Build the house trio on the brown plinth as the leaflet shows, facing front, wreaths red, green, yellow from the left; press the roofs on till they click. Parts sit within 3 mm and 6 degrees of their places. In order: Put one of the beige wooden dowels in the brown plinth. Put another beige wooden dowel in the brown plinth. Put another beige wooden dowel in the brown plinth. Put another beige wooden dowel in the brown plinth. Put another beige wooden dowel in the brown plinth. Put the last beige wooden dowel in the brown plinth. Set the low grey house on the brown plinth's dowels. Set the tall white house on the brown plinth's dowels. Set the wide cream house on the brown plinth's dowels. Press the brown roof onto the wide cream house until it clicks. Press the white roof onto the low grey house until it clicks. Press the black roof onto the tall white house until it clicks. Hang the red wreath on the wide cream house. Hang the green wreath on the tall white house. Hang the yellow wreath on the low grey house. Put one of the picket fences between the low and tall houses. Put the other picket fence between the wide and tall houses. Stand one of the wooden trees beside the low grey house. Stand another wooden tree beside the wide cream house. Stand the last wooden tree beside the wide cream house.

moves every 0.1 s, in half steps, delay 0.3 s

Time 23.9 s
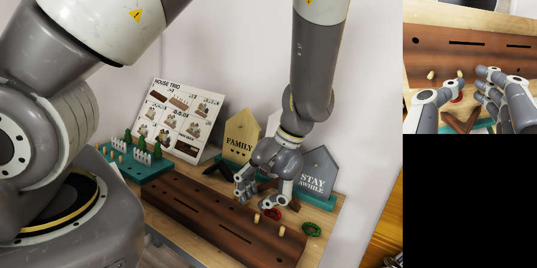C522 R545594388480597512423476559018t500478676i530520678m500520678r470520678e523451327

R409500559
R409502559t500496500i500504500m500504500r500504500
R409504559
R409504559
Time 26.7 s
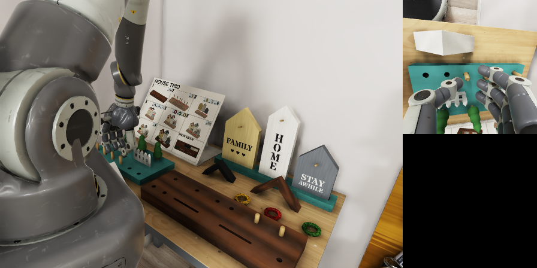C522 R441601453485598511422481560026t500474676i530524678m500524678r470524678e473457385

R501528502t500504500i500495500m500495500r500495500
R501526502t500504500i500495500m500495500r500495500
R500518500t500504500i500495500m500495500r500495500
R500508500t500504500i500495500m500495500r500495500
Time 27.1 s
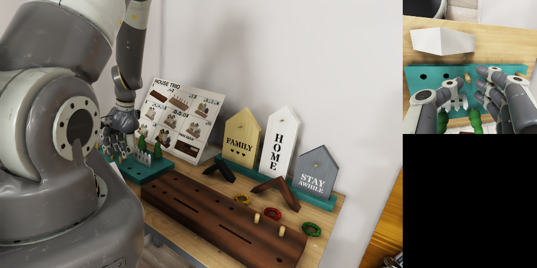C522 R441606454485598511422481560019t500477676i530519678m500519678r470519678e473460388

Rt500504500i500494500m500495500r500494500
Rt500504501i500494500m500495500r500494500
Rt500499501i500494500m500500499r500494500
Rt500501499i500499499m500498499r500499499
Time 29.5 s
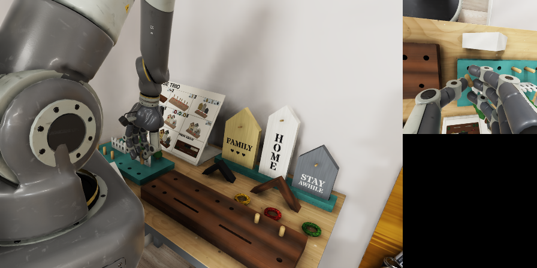C522 R469594435486599508421484560007t500484675i530505676m500515679r470505676e488448369

R596498447m500489496
R598500448
R597502446
R596504444501502502500
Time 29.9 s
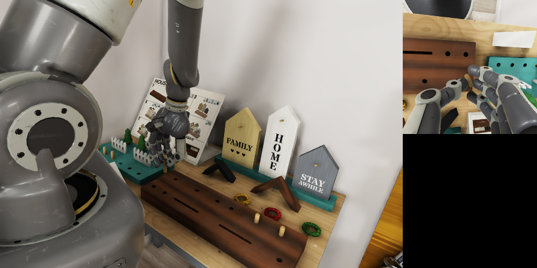C522 R490593423486599507421484560007t500484675i530505676m500515679r470505676e497446359

R593506444
R595506443503500500500
R592506442503500500500
R586508444503500500500
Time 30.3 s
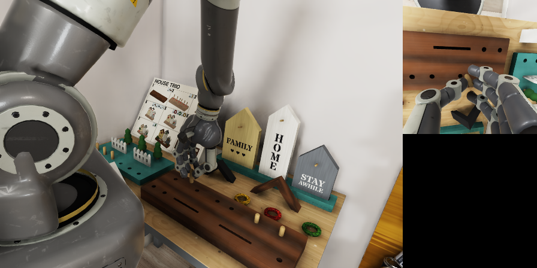C522 R512594411485599508422483560007t500484675i530505676m500515679r470505676e507446349

R574510451
R559510462
R539510475502500499500
R521510484
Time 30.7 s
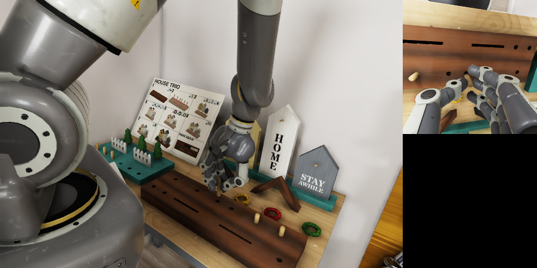C522 R530596399484598511422481559007t500484675i530505676m500515679r470505676e516448339

R510506493
hold
hold
hold
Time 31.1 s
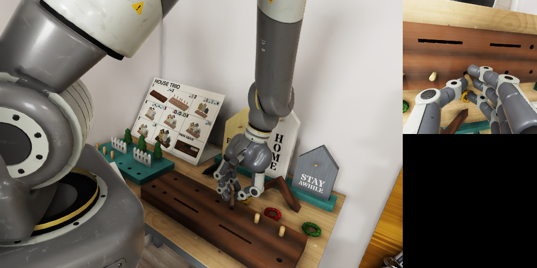C522 R536598395484598512422481559007t500484675i530505676m500515679r470505676e519450337

R500502500501502502500
R500504500504502502500
R500506497507500502500
R500506497507500502500
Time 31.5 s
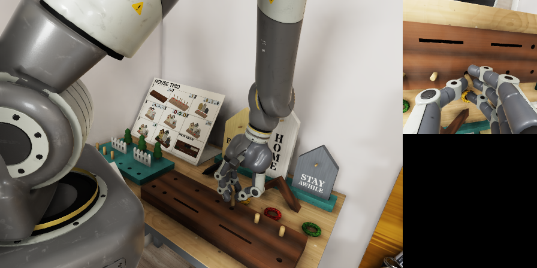C522 R536598396484598512422480560007t500484675i530505676m500515679r470505676e519450337

R500508497505502504500
R499510498505502504500
R500512500
R502512499t500507498m500488495
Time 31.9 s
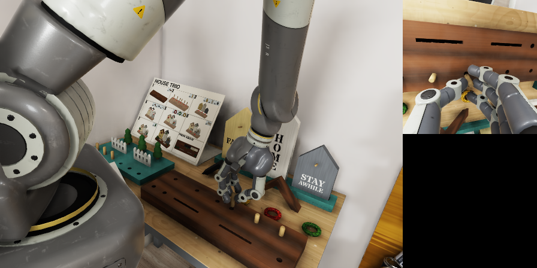C522 R536599395483597516423476559007t500484675i530505676m500515679r470505676e522451334

R500510500
R500508500
hold
hold
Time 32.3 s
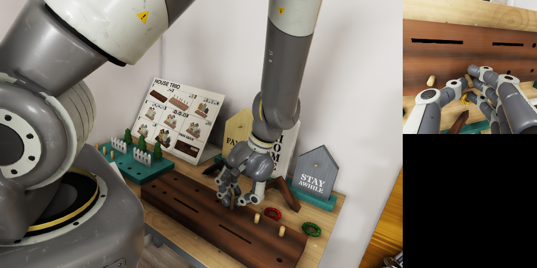C522 R536602395482597518423475559007t500484676i530505676m500514679r470505676e524453333

hold
R500506500
R500512500
R500514500
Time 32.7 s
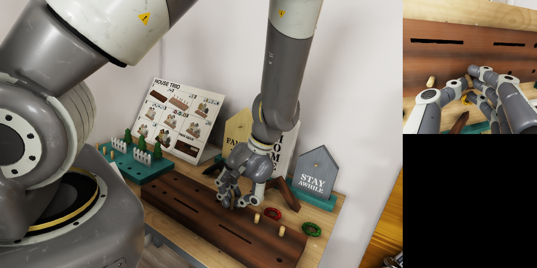C522 R536602395482597518423475559007t500484676i530505676m500514679r470505676e525454333

R498512501t500505498m500491497
R498508501t500502499m500497499
Rt500499500i500501500m500501500r500501500
R500500500t500498500i500503500m500502500r500503500
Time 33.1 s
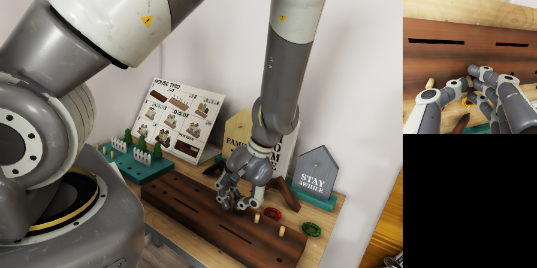C522 R536605395482597518423475559007t500484676i530505676m500514679r470505676e526455334

Rt500496500i500504500m500503499r500504500
Rt500495500i500505500m500504499r500505500
Rt500492500i500511501m500505499r500511501
Rt500491501i500511502m500502500r500511502
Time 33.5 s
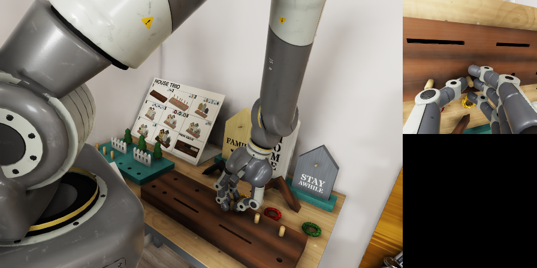C522 R536605395482597518423475559011t500483675i530507676m500517679r470507676e526455334

Rt500491501
Rt500492501i500505501m500499500r500505501
hold
Rt500494502
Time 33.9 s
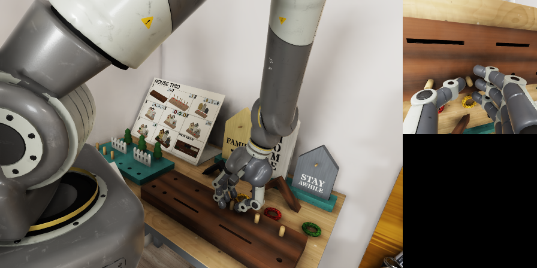C522 R536605395482597518423475559020t500478675i530517678m500521678r470518678e526455334

Rt500494502
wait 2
R502494499
R502484499t500495503
R500468500t500500501
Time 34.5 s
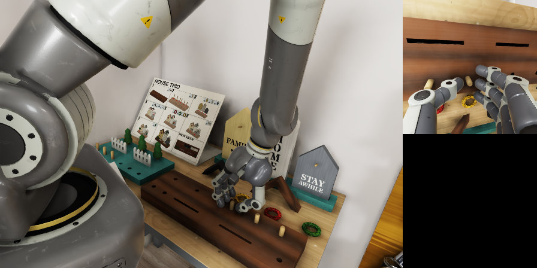C522 R536605395482597518423475559022t500475675i530520678m500520678r470520678e526455334

R496458501t500506500
R488460507t500507499
R475468517
R456478528t500503499
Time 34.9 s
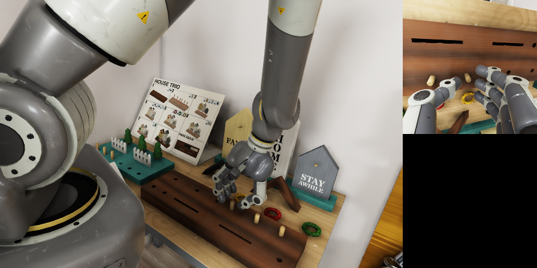C522 R536599395482597518423475559025t500472677i530520678m500520678r470520678e522451332

R438486540
R422494549
R416500554499500498500
R411506555e465494557
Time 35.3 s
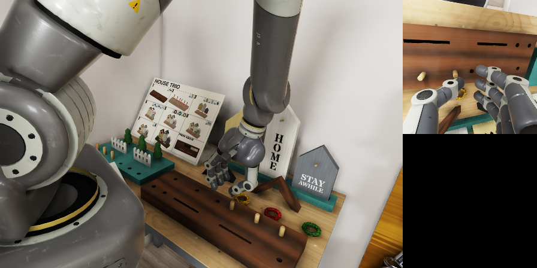C522 R527594401482597518423475559020t500477676i530520678m500520678r470520678e516447335

R411506555500498500500t500497500i500504500m500503500r500503500e467498555
R411506555e467500553
R413506554i500503500r500503500e467504553
R410506554501500502500e464504552
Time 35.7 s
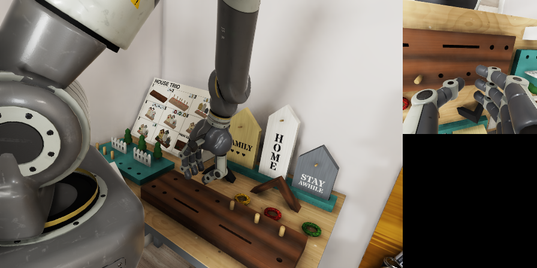C522 R507594413483597517423476559020t500477676i530521678m500521678r470520678e509446346

R410506554
R411504555
R411502555500498500500
R411502555
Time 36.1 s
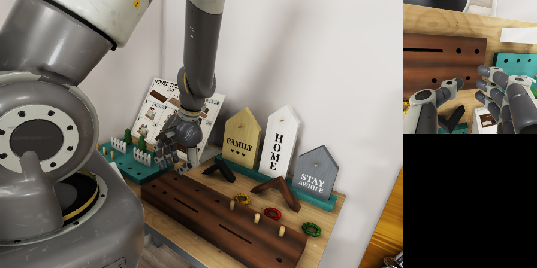C522 R488596425482597517423476559025t500475676i530523678m500523678r470523678e500447358

R411502555498500501500
R411502555497500500500
R411502555
R412502557499500498500
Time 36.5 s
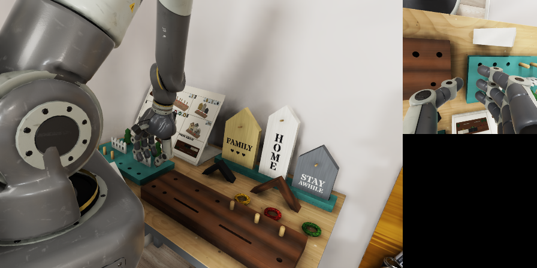C522 R468596437482597516423476559025t500475676i530523678m500523678r470523678e490449370

R414504556499500498500
R416506554499500498500
R420508553499500498500
R431508545499500498500
